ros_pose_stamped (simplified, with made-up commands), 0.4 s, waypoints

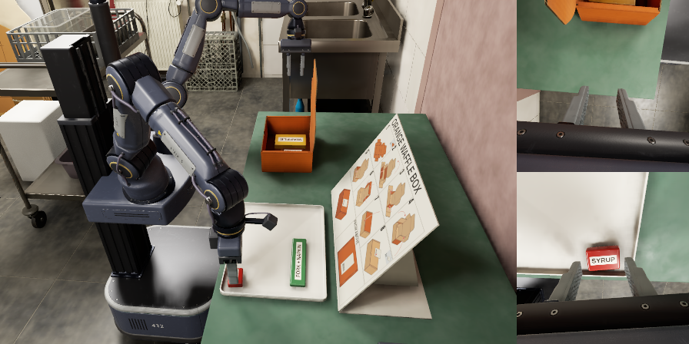R 396 -503 44, 0 0 -100, 12 -99 0, 56. L 506 340 184, 0 -26 -96, -100 0 0, 36. Base. Camera 547 -1113 744, -11 81 -57, 99 11 -4
right_pose: {position: {x: 0.3958, y: -0.5032, z: 0.0443}, orientation: {x: 0.998, y: 0.060, z: -0.001, w: 0.000}}
right_gripper: {position: 0.0558}
left_pose: {position: {x: 0.5064, y: 0.3402, z: 0.1836}, orientation: {x: 0.701, y: -0.700, z: 0.094, w: 0.093}}
left_gripper: {position: 0.0364}
base: {forward: 0.0000, left: 0.0000, turn_left: 0.000}

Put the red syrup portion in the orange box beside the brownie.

right_pose: {position: {x: 0.3957, y: -0.5024, z: 0.0178}, orientation: {x: 0.998, y: 0.061, z: -0.001, w: 0.001}}
left_pose: {position: {x: 0.5062, y: 0.3403, z: 0.1837}, orientation: {x: 0.701, y: -0.700, z: 0.094, w: 0.093}}
base: {forward: 0.0001, left: -0.0001, turn_left: 0.000}
